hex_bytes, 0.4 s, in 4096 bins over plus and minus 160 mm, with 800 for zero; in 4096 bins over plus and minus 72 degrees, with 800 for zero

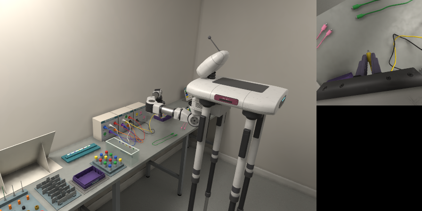R 68 837 1950, 16 97 -19, -75 -1 -67, 12. Base. Camera 966, 2 35 94, 100 -6 0

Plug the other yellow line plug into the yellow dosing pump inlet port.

7549656DF7057D4C55FFF800800800
